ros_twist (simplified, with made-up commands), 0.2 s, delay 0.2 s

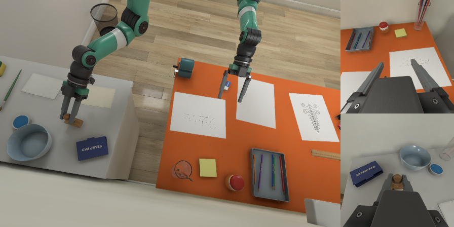R 460 -428 78, 75 -24 -62, -30 -95 0, 27. L 243 200 94, 72 0 -70, 0 -100 0, 80. Camera 625 -74 704, -39 4 -92, -15 98 11

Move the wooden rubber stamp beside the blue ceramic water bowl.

right_twist: {linear: {x: 0.005, y: -0.010, z: -0.032}, angular: {x: 0.00, y: 0.00, z: 0.00}}
right_gripper: {position: 0.000}
left_twist: {linear: {x: 0.000, y: 0.000, z: 0.000}, angular: {x: 0.00, y: 0.00, z: 0.00}}
left_gripper: {position: 0.080}
